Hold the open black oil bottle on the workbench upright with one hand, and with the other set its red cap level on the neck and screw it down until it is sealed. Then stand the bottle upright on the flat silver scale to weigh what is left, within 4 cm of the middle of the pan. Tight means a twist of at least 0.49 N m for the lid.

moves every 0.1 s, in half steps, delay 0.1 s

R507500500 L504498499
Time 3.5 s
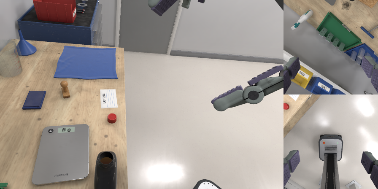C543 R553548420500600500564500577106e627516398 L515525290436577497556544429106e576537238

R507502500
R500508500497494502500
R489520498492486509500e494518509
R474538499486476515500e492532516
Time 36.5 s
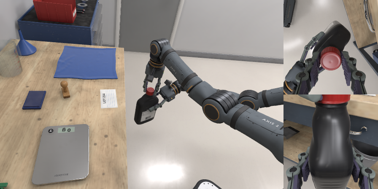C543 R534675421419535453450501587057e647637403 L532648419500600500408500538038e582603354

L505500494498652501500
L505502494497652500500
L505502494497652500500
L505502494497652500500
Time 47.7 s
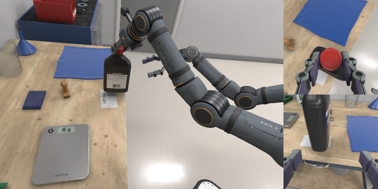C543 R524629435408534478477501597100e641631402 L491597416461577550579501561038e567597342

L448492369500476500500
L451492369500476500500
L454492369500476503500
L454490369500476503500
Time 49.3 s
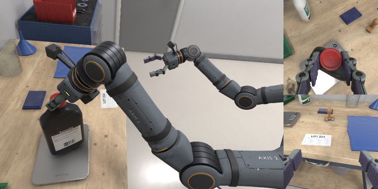C543 R526628436409534477476500597100e642632404 L457597336441577525539500592038e551603299

L500520480
L504518492
L506508498
L506500498498500501500
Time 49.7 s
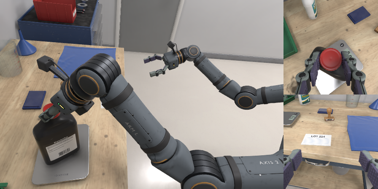C543 R526628436409534477476500597100e642632404 L455601332441577524537500593038e552605297

hold
hold
hold
hold
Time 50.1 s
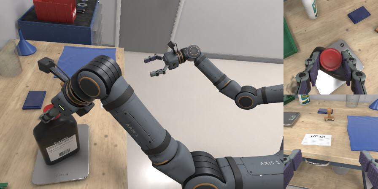C543 R526628436409534477476500597100e642631404 L455601332440577524537500593038e552605296

hold
R501496502
R500496503
hold
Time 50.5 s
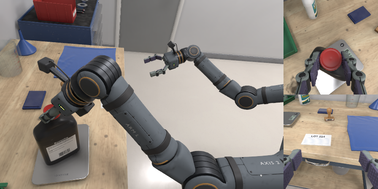C543 R526628436409534477476500597100e642631404 L455601332440577524537500593038e552605296

hold
hold
hold
L504494499500500500500
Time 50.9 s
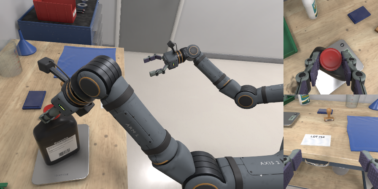C543 R525628436409534477476500597100e642631404 L455601332440577524537500593038e552605296

hold
hold
hold
hold
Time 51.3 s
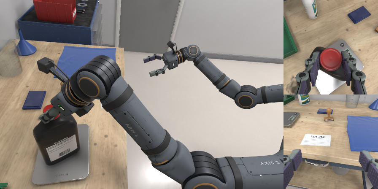C543 R525628436409534477476500597100e642631404 L455601332441577524537500593038e552605296

L507492500
hold
hold
hold
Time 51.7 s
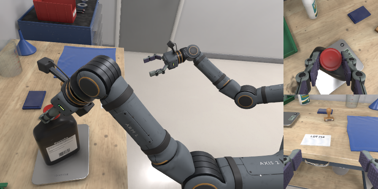C543 R525628436409534477476500597100e642631404 L455601332441577524537500593038e552605296

hold
hold
hold
hold
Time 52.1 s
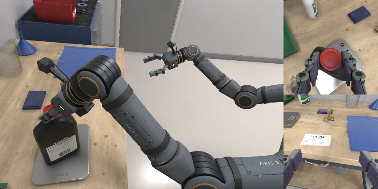C543 R525628436409534477476500597100e642631404 L455601332441577524537500593038e552605296

L506496501500500500526
hold
hold
hold
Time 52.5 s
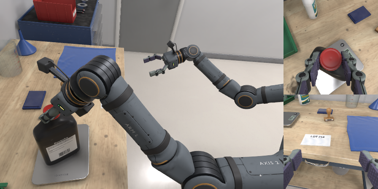C543 R525628436409534477476500597100e642631404 L455601332441577524537500593038e552605296

hold
hold
hold
hold
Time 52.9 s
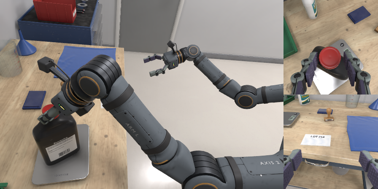C543 R525628436409534477476500597100e642631404 L455601332441577524537500593054e552605296

hold
L510492497
L519482496498500501500
L536462488
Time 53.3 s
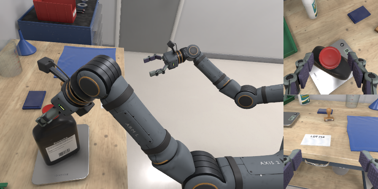C543 R525628436409534477476500597100e642631404 L456601332441577524537500593064e552605296

L551440481
L560428480
L560424480
L551436481
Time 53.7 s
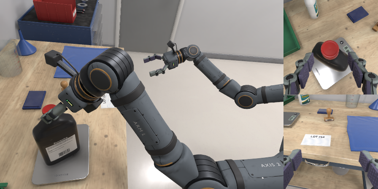C543 R525628436409534477476500597100e642631404 L463592329440577523537501593064e552604293

L540452487
L526470491
L515482496
hold
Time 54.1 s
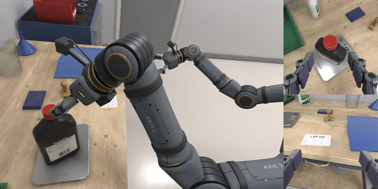C543 R525628436409534477476500597100e642631404 L468585327440577523537501593064e551602291

hold
hold
R504498499
hold
